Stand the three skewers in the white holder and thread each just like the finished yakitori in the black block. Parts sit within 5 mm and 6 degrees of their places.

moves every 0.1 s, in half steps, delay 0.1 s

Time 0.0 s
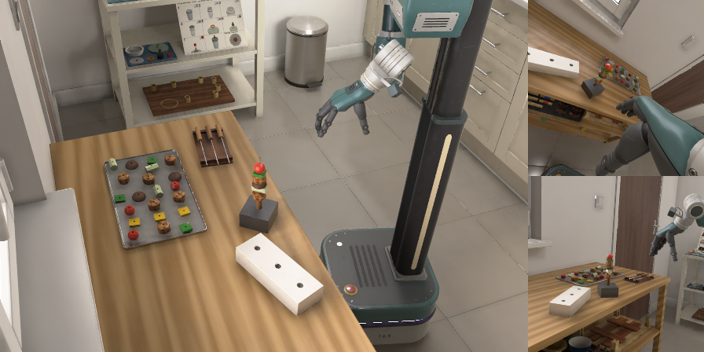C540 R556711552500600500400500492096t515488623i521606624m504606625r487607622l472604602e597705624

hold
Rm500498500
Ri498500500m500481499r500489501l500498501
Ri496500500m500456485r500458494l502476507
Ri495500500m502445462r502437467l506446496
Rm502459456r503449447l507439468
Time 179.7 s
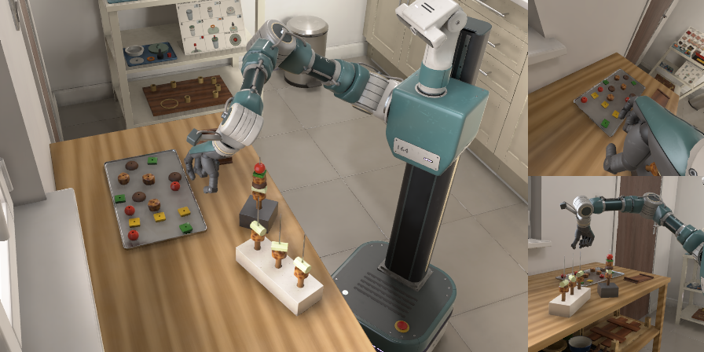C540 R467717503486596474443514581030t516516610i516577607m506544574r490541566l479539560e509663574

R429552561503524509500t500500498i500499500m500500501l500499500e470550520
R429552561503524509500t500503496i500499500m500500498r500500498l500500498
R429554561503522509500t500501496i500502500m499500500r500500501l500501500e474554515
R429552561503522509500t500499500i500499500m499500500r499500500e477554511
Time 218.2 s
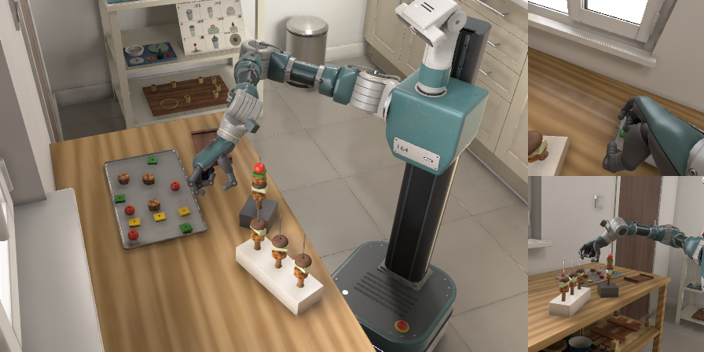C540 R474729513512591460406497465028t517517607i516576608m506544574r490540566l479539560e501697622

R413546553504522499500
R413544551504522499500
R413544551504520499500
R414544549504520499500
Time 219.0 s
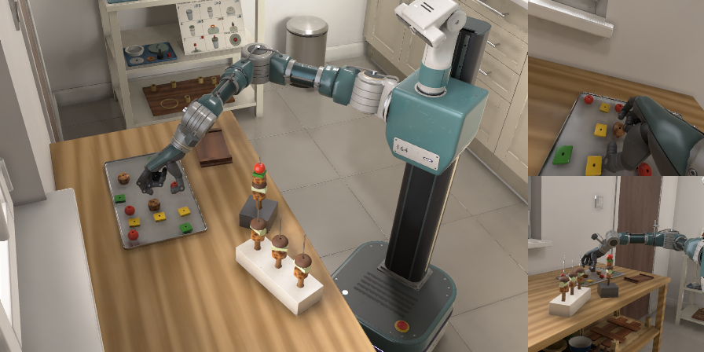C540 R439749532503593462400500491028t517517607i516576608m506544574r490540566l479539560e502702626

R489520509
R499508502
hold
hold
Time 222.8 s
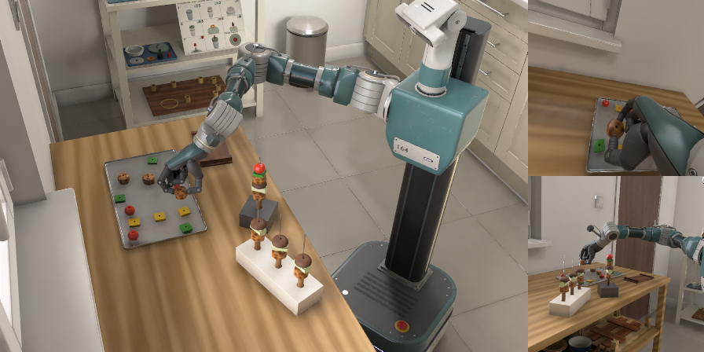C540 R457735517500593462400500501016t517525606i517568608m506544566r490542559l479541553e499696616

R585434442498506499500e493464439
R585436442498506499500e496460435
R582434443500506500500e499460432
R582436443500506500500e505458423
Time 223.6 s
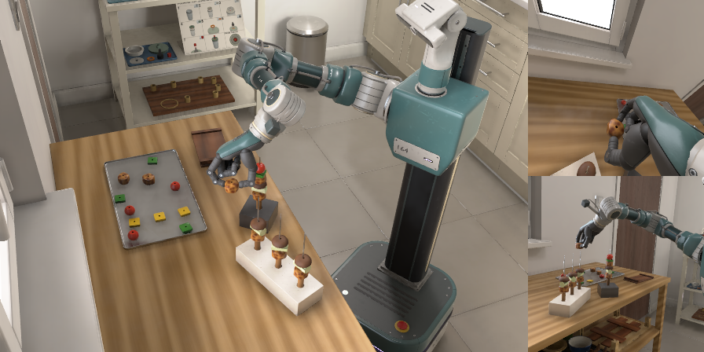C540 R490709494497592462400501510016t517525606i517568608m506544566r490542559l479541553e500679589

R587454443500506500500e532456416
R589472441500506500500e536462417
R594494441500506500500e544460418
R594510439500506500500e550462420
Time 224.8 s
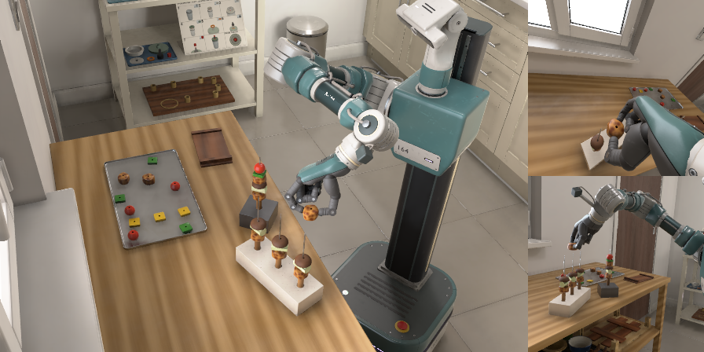C540 R531704467493593463402500520016t517525606i517568608m506544566r490542559l479541553e521662551

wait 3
R499500496
R498504487
R495508477
R492512472
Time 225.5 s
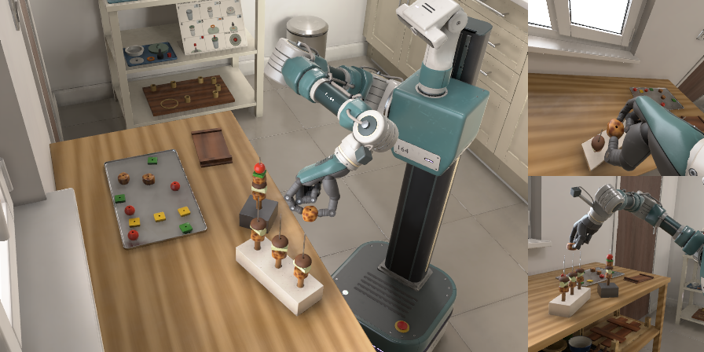C540 R530704466493593463402500520016t517525606i517568608m506544566r490542559l479541553e521662551

R493512477
R497514484
R500516494499500502500
R503520499
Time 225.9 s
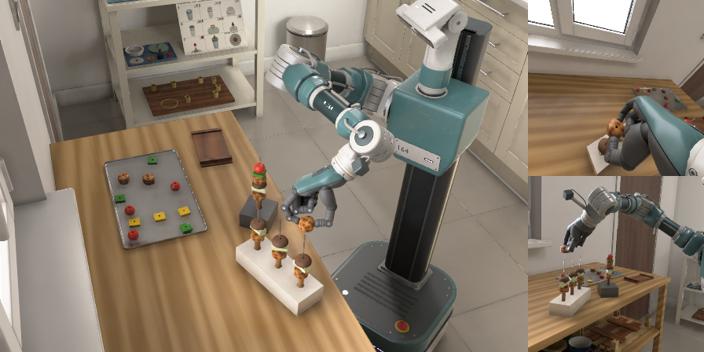C540 R528707461493593463402500520016t517525606i517568608m506544566r490542559l479541553e522664547

R504528501
R504538501
R502554501e492520493
R502566501e492522491
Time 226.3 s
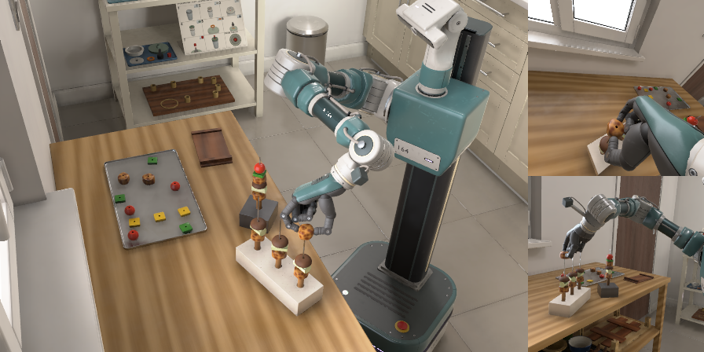C540 R528713461492593463402500520016t517525606i517568608m506544566r490542559l479541553e521667546

R504564501
R504554499
R504534499
R504518501
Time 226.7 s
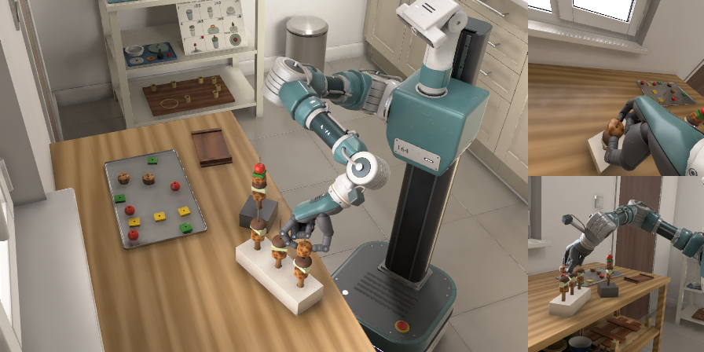C540 R528725460492593463402500520016t517525606i517568608m506544566r490542559l479541553e519672545

hold
hold
hold
R502500501t500501500i500497499
R502502501t499500500i500499500
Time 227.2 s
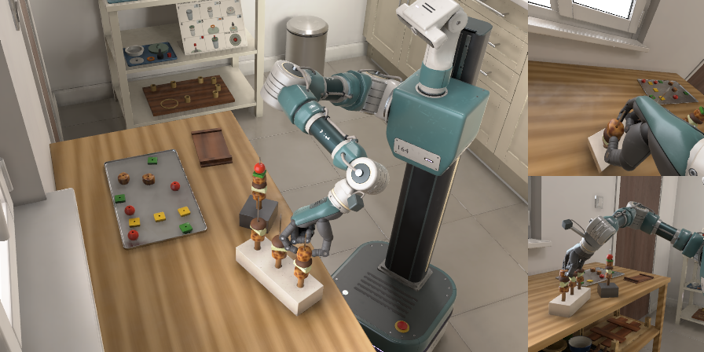C540 R528728461492593463402500520016t517525606i517568608m506544566r490542559l479541553e519673544

Rt500499500i500501500
R502498501t500498500i500502500
R503486499t500497500i500502500
R504468501t500497500i500503499
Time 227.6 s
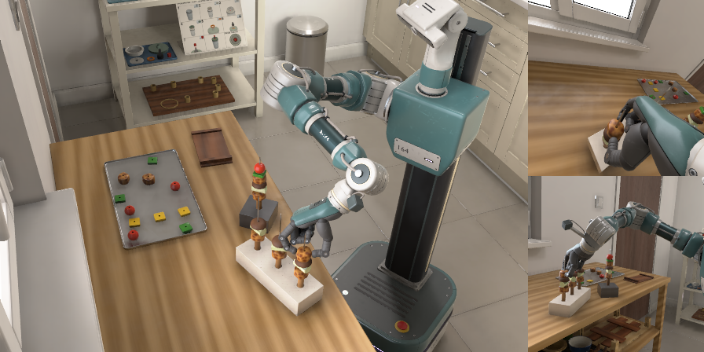C540 R528728461492593463402500520019t517523607i517570608m506544566r490542559l479541553e519673544

R505444504500498500500t499495500i499505500m500500503r500500502l500500502
R506424508501498498500t499497500i499504500m500500506r500498503l500499504e506466519
R509416522501494496500t500498500m500500506r500497504e502460530
R513418538502492494500m500500505r500498503l501498503e495462540
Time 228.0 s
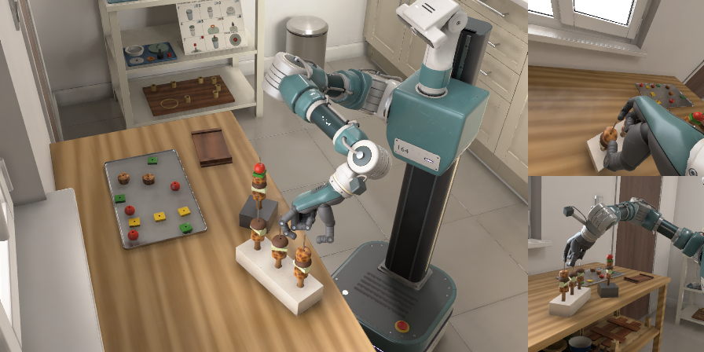C540 R529716462494593463402501519025t516519607i516574608m506544570r490540561l478540556e520669546

R499436554502492494500r500500502l500499502
R480458561502494494500m500500502r500500502l500500502
R449482563
R427496562503502499500r500501502
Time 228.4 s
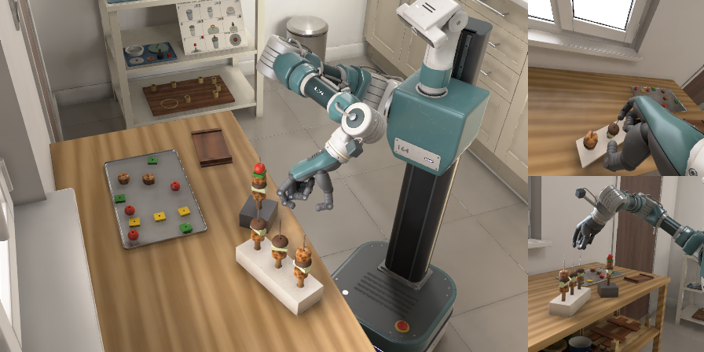C540 R527704473499593464401504514026t517519607i516575608m506544574r490539564l478539559e516663558

R410504561502506501500e461518573
R406508559502508501500e467518573
R406506559502510501500e470520572
R406506559501510503500e473524569
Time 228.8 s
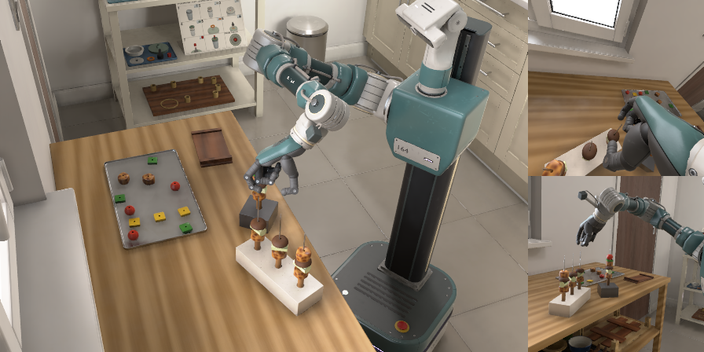C540 R508705485498594465402505518026t517519607i516575608m506544574r490540566l478539559e508666573

R406506559501508503500e477526568
R406508561501508503500e480528567
R406506561502508501500e483528562
R406508559502508501500e487528559
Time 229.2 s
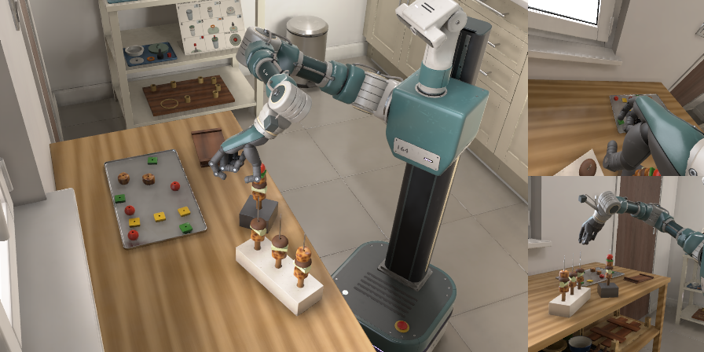C540 R488707498495594465403503523026t517519607i516575608m506544574r490540566l478539559e503671587

R406508559501508503500e490528554
R410510561501508503500e493526552
R415518564501506503500
R423528567
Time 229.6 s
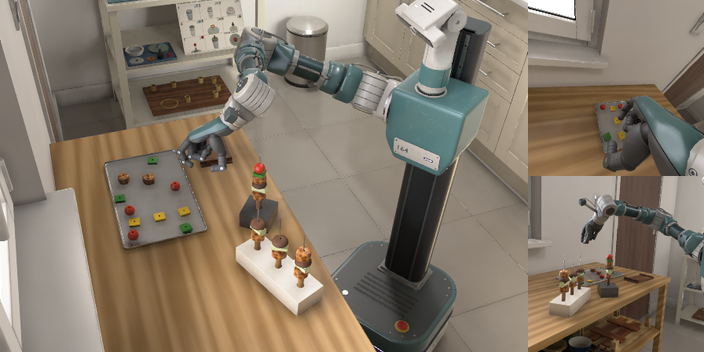C540 R468709510493594467404503528026t517519607i516575608m506544574r490540566l478539559e500677599

R434544571
R444556574499498502500
R449564576499496502500
R449564576499494502500e512542571
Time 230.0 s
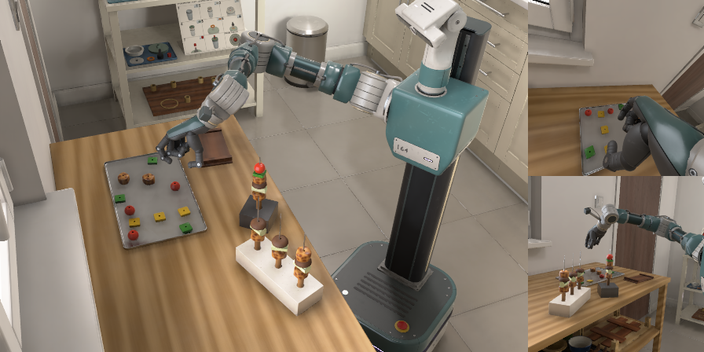C540 R454719525492594466404502528026t517519607i516575608m506544574r490540566l478539559e500686612

R449566576499494502500
R449564576
R449566578499496502500
R449564576499494502500
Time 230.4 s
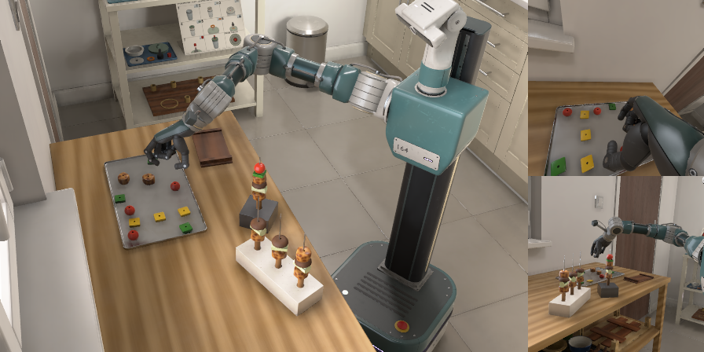C540 R442733541492593465403501525026t517519607i516575608m506544574r490540566l478539559e502695626

R452566575497494501500
R455564571497496501500
R461558561499496502500
R473550544
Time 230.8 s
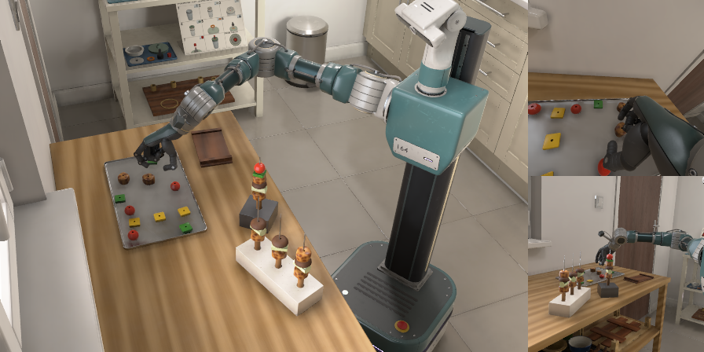C540 R432747556493593464402501521026t517519607i516575608m506544574r490540566l478539559e507702636

R485536525499498502500
R494522513
R501508504
hold
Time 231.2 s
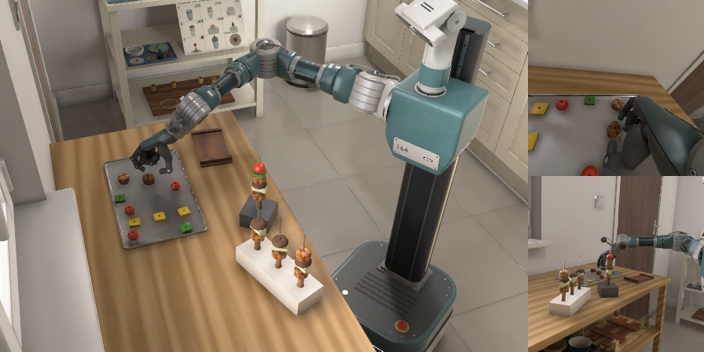C540 R428754560492593463402500520026t517519607i516575608m506544574r490540566l478539559e508704638

hold
R503498499
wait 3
R498502499
R493506502
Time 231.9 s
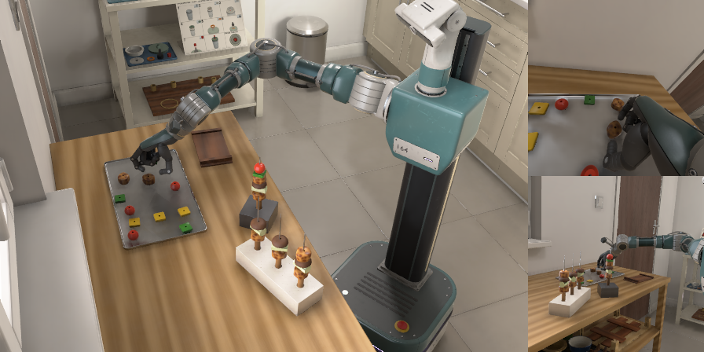C540 R428754560492593463402500520026t517519607i516575608m506544574r490540566l478539559e508704638

R489514503
R489520503
R494524500
R497522501
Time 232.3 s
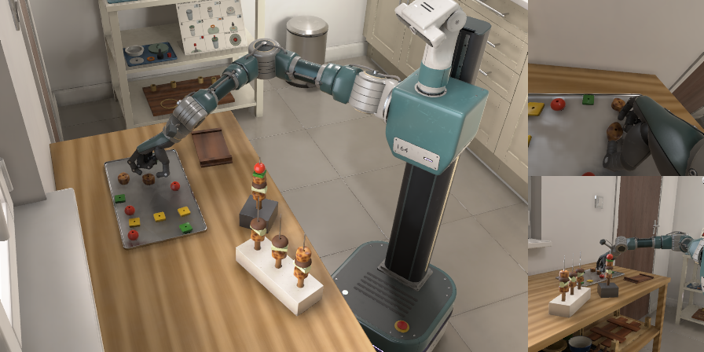C540 R425757561492593463402500520026t517519607i516575608m506544574r490540566l478539559e507704637

R502516501
R503508499
R504502499
hold
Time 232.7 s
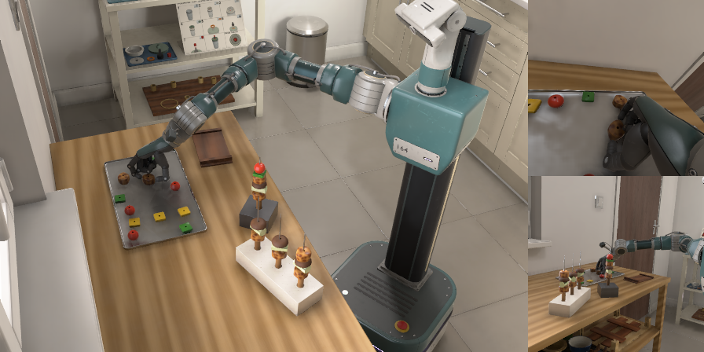C540 R425761560492593463402500520026t517519607i516575608m506544574r490540566l478539559e507704636

hold
hold
R501498503t500505500i501495500
R503498503
Ri501495500
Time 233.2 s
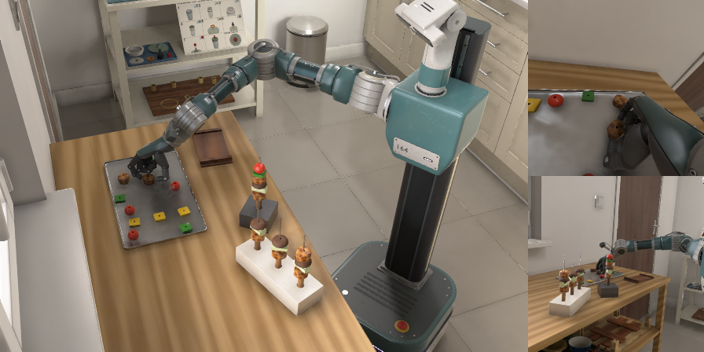C540 R425761561492593463402500520022t517521607i517572608m506544574r490540566l478539559e507704636

Ri500495500
Ri500495500
Rt500498499i500499499
Rt500501499i500498498m500500498r500500499l500500499
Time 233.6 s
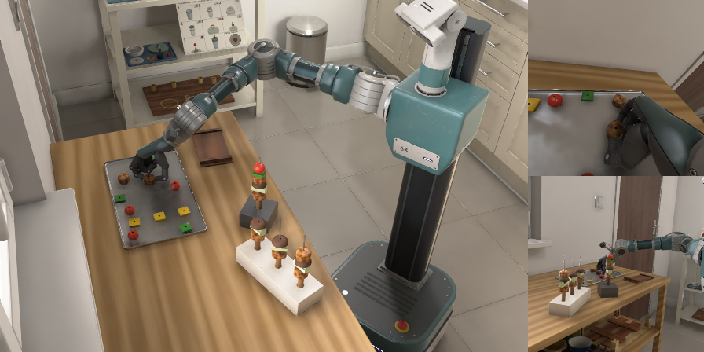C540 R425761561492593463402500520018t517523607i517567608m506544574r490540566l478539559e507704637

Rt500502499m500500497r500500497l501500497
Rt500504499i500497499m500500497
R502496501m500500497r500500497
R502490501m500500497r500500497l500500498
